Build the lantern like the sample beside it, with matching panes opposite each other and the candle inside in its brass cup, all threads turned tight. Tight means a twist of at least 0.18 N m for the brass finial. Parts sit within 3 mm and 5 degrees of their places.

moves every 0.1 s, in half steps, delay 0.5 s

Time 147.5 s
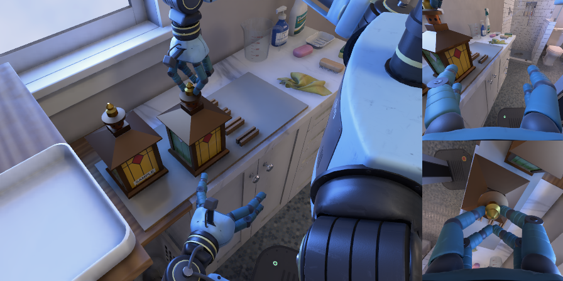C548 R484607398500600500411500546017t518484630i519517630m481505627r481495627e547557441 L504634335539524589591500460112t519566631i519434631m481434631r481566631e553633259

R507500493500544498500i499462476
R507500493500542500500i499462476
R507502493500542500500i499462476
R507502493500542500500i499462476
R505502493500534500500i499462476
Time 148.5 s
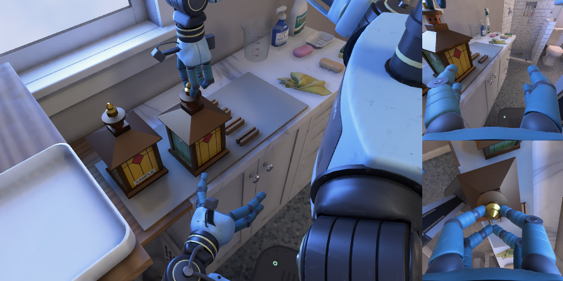C548 R486607396500600500458500591017t519484630i519517630m481505627r481495627e548556441 L504634335539524589591500460112t519566631i519434631m481434631r481566631e553633259

R505502497500514500500i498462475
R503500496500514500500i498462475
R503500496500516500500i498462475
R503500496500516500500i498462475
R503502496500516500500i498462476
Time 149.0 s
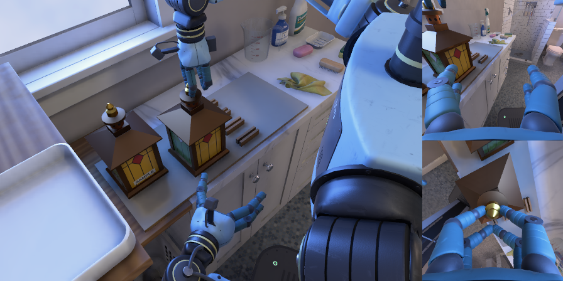C548 R486607395500600500471500596017t518484630i519517630m481505627r481495627e548556441 L504634335539524589591500460112t519566631i519434631m481434631r481566631e553633259

R503502496500514500500i498462476
Ri498462475
Ri498462475
Ri498462475
Ri498462475
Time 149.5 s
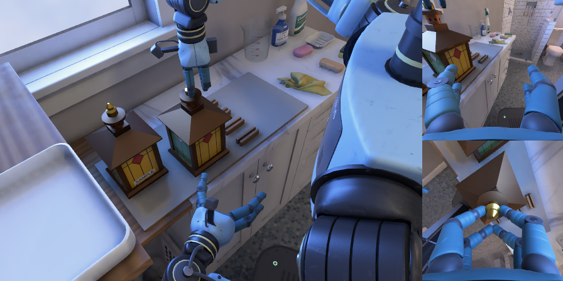C548 R486607395500600500482500598017t518484630i519517630m481505627r481495627e548556441 L504634335539524589591500460112t519566631i519434631m481434631r481566631e553633259

Ri498462475
R504500499500504498500i498462475
R503500496500516498500i498462475
R503500494500528498500i498462475e495490495
R503500493502538500500i498462475
R503500493502540500500i498462475
R501500492500542500500i498462475
R501500492500540500500i498462475
